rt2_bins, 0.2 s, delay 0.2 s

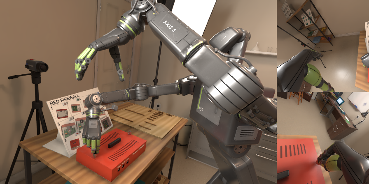R 582 -68 108, 0 0 -100, -2 100 0, 0, tips 16 46 123, 25 52 126, 6 50 125, -10 43 56, -22 42 51. L 579 122 478, 0 0 -100, -100 0 0, 96, tips 15 12 123, 21 -106 124, 4 -106 125, -13 -107 122, -28 -104 102. Base. Camera 599 616 568, -25 -93 -25, -97 23 11

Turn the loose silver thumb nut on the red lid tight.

0 129 129 126 129 127 155 255 129 134 126 127 126 127 128 126 127 128 128 129 128 128 130 128 128 128 128 128 128 0 128 128 128 128 128 128 128 128 128 128 128 128 128 128 128 128 128 128
